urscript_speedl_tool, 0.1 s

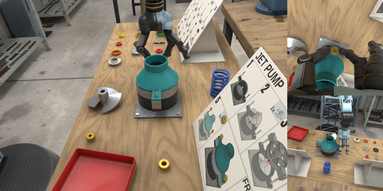R 13 415 753, -1 100 0, 98 1 20, 26, tips 0 -27 175, 30 106 171, 0 23 177, -30 105 171. Base. Camera 536, -6 62 78, 100 9 0

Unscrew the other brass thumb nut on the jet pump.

speedl(in_tool([-0.005, -0.002, 0.003, 0.00, 0.02, 1.82]), a=5)
rq_move(213)
set_thumb([0.000, 0.000, 0.000])
set_index([0.000, 0.000, 0.000])
set_middle([0.000, 0.000, 0.000])
set_ring([0.000, 0.000, 0.000])
set_base([0.000, 0.000, 0.00])
